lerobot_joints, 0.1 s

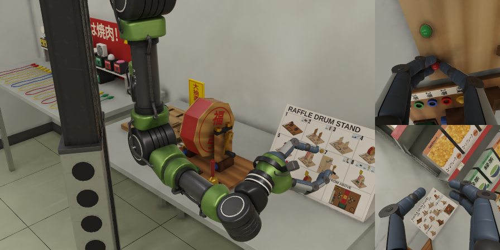R joints 64 -7 99 117 -106 49, 433 -421 421, 97 25 -4, 15 -69 -71, 42, tips 0 -30 145, 12 29 147, -12 29 147. L joints 90 -8 80 42 -67 89, 146 535 41, 0 0 -100, 96 27 0, 6, tips 0 12 145, 12 -11 146, -12 -13 146. Torso joints 840. Base. Camera 43 -1184 905, 12 90 -43, 99 -15 -3
{"right_j1.pos": 64.3, "right_j2.pos": -6.6, "right_j3.pos": 98.7, "right_j4.pos": 116.8, "right_j5.pos": -105.9, "right_j6.pos": 49.2, "right_grip.pos": 33, "right_thumb_x.pos": 0.0, "right_thumb_y.pos": -30.5, "right_thumb_z.pos": 145.0, "right_index_x.pos": 11.5, "right_index_y.pos": 28.6, "right_index_z.pos": 146.6, "right_middle_x.pos": -11.5, "right_middle_y.pos": 29.0, "right_middle_z.pos": 146.9, "left_j1.pos": 90.5, "left_j2.pos": -8.4, "left_j3.pos": 80.4, "left_j4.pos": 42.5, "left_j5.pos": -66.7, "left_j6.pos": 89.4, "left_grip.pos": 5, "left_thumb_x.pos": 0.0, "left_thumb_y.pos": 11.6, "left_thumb_z.pos": 144.6, "left_index_x.pos": 11.5, "left_index_y.pos": -10.8, "left_index_z.pos": 146.1, "left_middle_x.pos": -11.5, "left_middle_y.pos": -12.5, "left_middle_z.pos": 146.4, "t1.pos": 840.1, "forward.pos": 0.0, "left.pos": 0.0, "turn_left.pos": 0.0}

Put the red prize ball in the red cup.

{"right_j1.pos": 64.3, "right_j2.pos": -6.6, "right_j3.pos": 98.8, "right_j4.pos": 116.8, "right_j5.pos": -105.9, "right_j6.pos": 49.2, "right_grip.pos": 33, "right_thumb_x.pos": 0.0, "right_thumb_y.pos": -30.4, "right_thumb_z.pos": 145.1, "right_index_x.pos": 11.5, "right_index_y.pos": 28.6, "right_index_z.pos": 146.5, "right_middle_x.pos": -11.5, "right_middle_y.pos": 29.5, "right_middle_z.pos": 147.0, "left_j1.pos": 90.4, "left_j2.pos": -8.6, "left_j3.pos": 80.9, "left_j4.pos": 42.3, "left_j5.pos": -66.9, "left_j6.pos": 89.8, "left_grip.pos": 0, "left_thumb_x.pos": 0.0, "left_thumb_y.pos": 7.5, "left_thumb_z.pos": 143.4, "left_index_x.pos": 11.5, "left_index_y.pos": -6.7, "left_index_z.pos": 144.3, "left_middle_x.pos": -11.5, "left_middle_y.pos": -6.6, "left_middle_z.pos": 144.4, "t1.pos": 840.1, "forward.pos": 0.0, "left.pos": 0.1, "turn_left.pos": 0.0}
